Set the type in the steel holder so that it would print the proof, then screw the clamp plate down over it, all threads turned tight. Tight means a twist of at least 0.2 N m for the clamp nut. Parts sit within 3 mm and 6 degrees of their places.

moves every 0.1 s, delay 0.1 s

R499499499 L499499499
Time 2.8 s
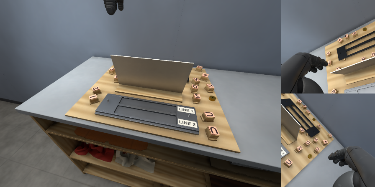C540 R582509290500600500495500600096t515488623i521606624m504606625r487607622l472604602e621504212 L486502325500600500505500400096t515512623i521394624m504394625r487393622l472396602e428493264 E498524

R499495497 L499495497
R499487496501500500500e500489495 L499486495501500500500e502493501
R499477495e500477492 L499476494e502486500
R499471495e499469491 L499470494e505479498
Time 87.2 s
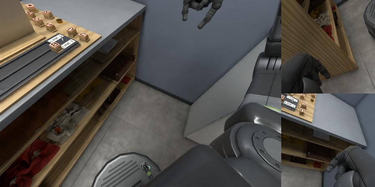C557 R542537343498600493431503573025t515519625i515574625m506543574r490540566l478539560e606549313 L357644125499600502483502401026t515481625i515426626m506456574r490460566l479461560e415588135 E469546

R499481502e499479497 L500479500499500500500e502479496
R499482502500500499500e499479497 L501479500e502479497
R499484503e502479494 L501482500499500499500e500478498
R499490503e502485495 L501487501e499482499
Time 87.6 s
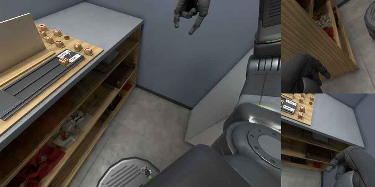C554 R538541349498600493431504572025t515519625i515574625m506543574r490540566l478539560e602552318 L354647129500600501484501401026t515481625i515426626m506456574r490460566l479461560e413592138 E469546

R499497503499500500500 Le500491499
hold
hold
hold
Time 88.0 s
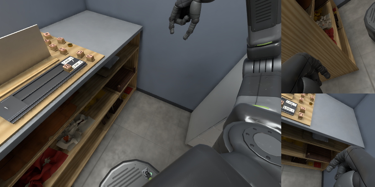C553 R536544352499600492431505572025t515519625i515574625m506543574r490540566l478539560e601553319 L353650131500600501484501401026t515481625i515426626m506456574r490460566l479461560e412592140 E469546

L500498500
hold
L500495502
L502488507499499500500e511502493
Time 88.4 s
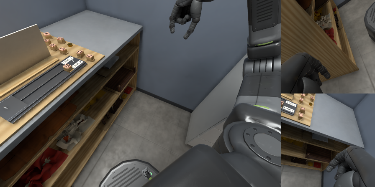C553 R536544352499600492431505572025t515519625i515574625m506543574r490540566l478539560e601553319 L353650131500600501484501401026t515481625i515426626m506456574r490460566l479461560e412592140 E469546

L505479514499497500500e520502487
L508469522500496500500e527497481
L509460528501495500500e528489478
L510455533501494500500e526482476
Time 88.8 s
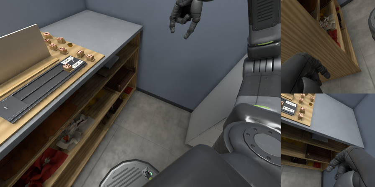C553 R536544352499600492431505572025t515519625i515574625m506543574r490540566l478539560e601553319 L355640137500600500488500401026t515481625i515426626m506456574r490460566l479461560e419592135 E469546

L509453535500494500500e520474476
L508454535500494500500e516474480
L507454536501494500500e508480487
L506455536501494500500e504490494
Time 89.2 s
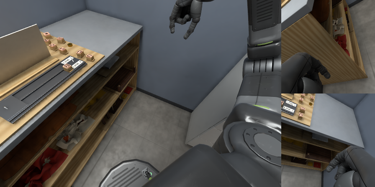C553 R536544352499600492431505572025t515519625i515574625m506543574r490540566l478539560e601553319 L359621151500600499496499400026t515481625i515426626m506456574r490460566l479461560e428583126 E469546

L505455537501494500500
L505456537501494500500
L505456538500494500500
L504457539500494499500e486491502
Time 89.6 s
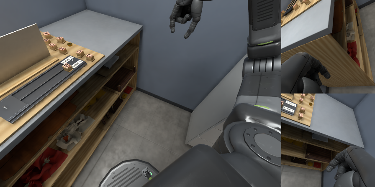C553 R536544352499600492431505572025t515519625i515574625m506543574r490540566l478539560e601553319 L361603166500600500505500400026t515481625i515426626m506456574r490460566l479461560e429578124 E469546

L504459539501494499500
L504459540501495500500
L504460541500495500500
L504460542500495500500e473484509
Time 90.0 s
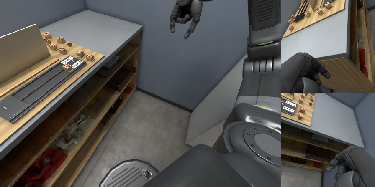C553 R536544352499600492431505572025t515519625i515574625m506543574r490540566l478539560e601553319 L363584185500600500514500401026t515481625i515426626m506456574r490460566l479461560e420572125 E469546

L504462542500494500500e471485512
L504462543500494500500e469482514
L505464544500494500500e468480517
L506464546501495500500e467480520
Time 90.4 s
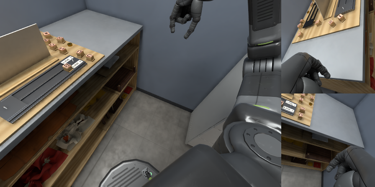C553 R536544352499600492431505572025t515519625i515574625m506543574r490540566l478539560e601553319 L364570200500600499521499402026t515481625i515426626m506456574r490460566l479461560e411566129 E469546

L506465546501495500500e465479526
L507466546500495500500
L507467546500495500500
L508468547500495500500
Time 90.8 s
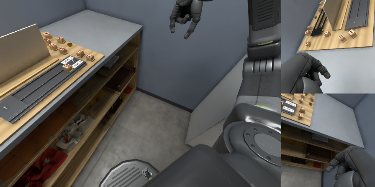C553 R536544352499600492431505572025t515519625i515574625m506543574r490540566l478539560e601553319 L367556219500600499528500404026t515481625i515426626m506456574r490460566l479461560e396558139 E469546

L509470547500495500500
L509472545500495500500
L509475540501495500500
L508481531501496500500
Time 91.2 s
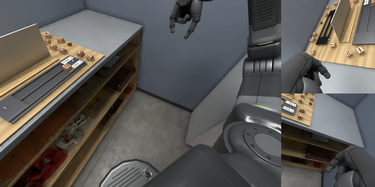C553 R536544352499600492431505572025t515519625i515574625m506543574r490540566l478539560e601553319 L370543239500600499535499406026t515481625i515426626m506456574r490460566l479461560e382545159 E469546

L505488520
L502494509
hold
hold
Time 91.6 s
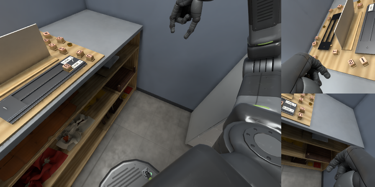C553 R536544352499600492431505572025t515519625i515574625m506543574r490540566l478539560e601553319 L372540245500600500537500407026t515481625i515426626m506456574r490460566l479461560e379543164 E469546

L500499499
hold
L500499499
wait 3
E505499
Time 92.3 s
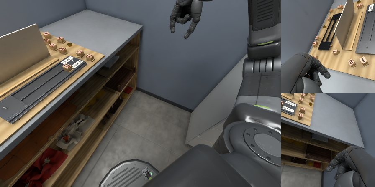C553 R536544352499600492431505572025t515519625i515574625m506543574r490540566l478539560e601553319 L372540245500600500537500407026t515481625i515426626m506456574r490460566l479461560e379543164 E469546

E526497
E557495
E589492
E610490
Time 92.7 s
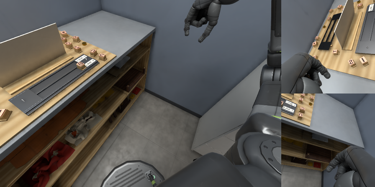C553 R553544345497600492441505581025t515519625i515574625m506543574r490540566l478539560e612553304 L375540262500600500524500403026t515481625i515426626m506456574r490460566l479461560e372543181 E477545

E613490
L500499499 E596491
E564494
hold
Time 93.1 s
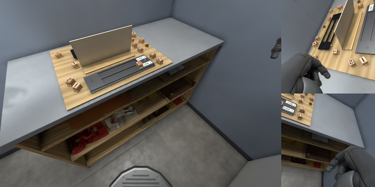C552 R599545310494600494483505598025t515519625i515574625m506543574r490540566l478539560e634554247 L402540312500600500479500402026t515481625i515426626m506456574r490460566l479461560e364543241 E503543

hold
hold
hold
hold
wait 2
